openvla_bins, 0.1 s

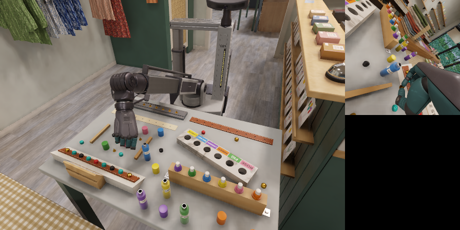R -154 114 713, -16 81 56, 31 58 -75, 0, tips 17 36 105, 19 55 103, 7 33 74, -8 29 67, -17 31 60. Base. Camera 581, -5 -78 -62

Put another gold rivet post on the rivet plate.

128 117 143 130 133 138 0 128 128 128 128 128 128 128 128 128 128 128 128 128 128 128 128 128 128
